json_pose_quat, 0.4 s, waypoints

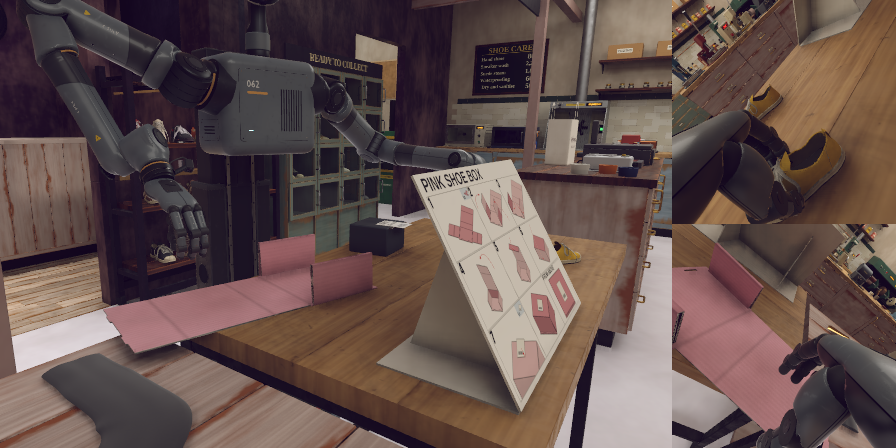R 299 -335 892, 4 -1 -100, 100 7 4, 70, tips 16 3 124, 28 90 125, 6 90 124, -16 90 121. L 485 490 830, 8 -3 -100, -95 29 -9, 32, tips 17 -20 124, 25 -68 125, 6 -69 125, -14 -65 121. Base. Camera 1129 -695 1119, -72 66 -20, 67 74 1
{"right": {"position": [0.299, -0.335, 0.892], "rotation": [0.019, 0.683, 0.730, 0.010], "gripper": 0.070, "thumb": [0.016, 0.003, 0.124], "index": [0.028, 0.090, 0.125], "middle": [0.006, 0.090, 0.124], "ring": [-0.016, 0.090, 0.121]}, "left": {"position": [0.485, 0.490, 0.830], "rotation": [0.024, -0.595, 0.803, -0.036], "gripper": 0.032, "thumb": [0.017, -0.020, 0.124], "index": [0.025, -0.068, 0.125], "middle": [0.006, -0.069, 0.125], "ring": [-0.014, -0.065, 0.121]}, "base": [0.000, 0.000, 0.000]}

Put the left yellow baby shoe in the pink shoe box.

{"right": {"thumb": [0.016, 0.004, 0.123], "index": [0.028, 0.090, 0.124], "middle": [0.006, 0.091, 0.124]}, "left": {"position": [0.485, 0.484, 0.849], "rotation": [0.023, -0.595, 0.803, -0.036], "gripper": 0.017, "thumb": [0.018, -0.037, 0.120], "index": [0.024, -0.058, 0.123], "middle": [0.006, -0.064, 0.123], "ring": [-0.014, -0.064, 0.121]}}
